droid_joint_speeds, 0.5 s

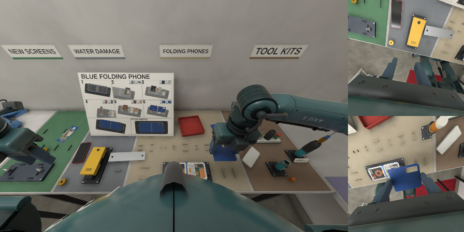R joints 78 54 -79 137 -93 96 82, 303 -173 986, -1 1 -100, 1 -100 -1, 76. L joints 113 105 -101 138 95 -102 35, 250 383 1030, 0 0 -100, 1 -100 0, 46. Torso joints 426. Base. Head 0 46. Camera 110 0 1355, 69 0 -72, 0 -100 0

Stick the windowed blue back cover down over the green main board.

[0.00, 0.01, 0.00, 0.00, 0.00, 0.00, 0.00, 0.40, 0.00, 0.00, 0.00, 0.00, 0.00, 0.00, 0.01, 0.58, 0.000, -0.021, 0.101, 0.000, 0.00, 0.00]
